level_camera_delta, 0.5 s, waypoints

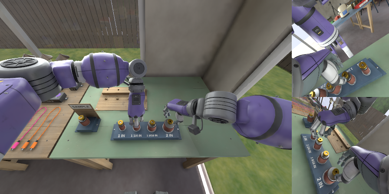R 119 402 227, 0 100 0, -57 0 82, 31, tips 15 24 124, 24 69 125, 6 70 125, -10 40 66. L -49 402 226, 0 100 0, -3 0 100, 31, tips 15 -24 125, 24 -69 126, 6 -70 125, -10 -40 66. Base. Head 0 48. Camera 527, 0 74 67, 100 0 0

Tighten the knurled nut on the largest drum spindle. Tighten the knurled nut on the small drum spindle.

R500512500500500500501t500500500i500499500m500500500r500500500 L500512500t501500499i500500500m500500501r500500500 B500500500
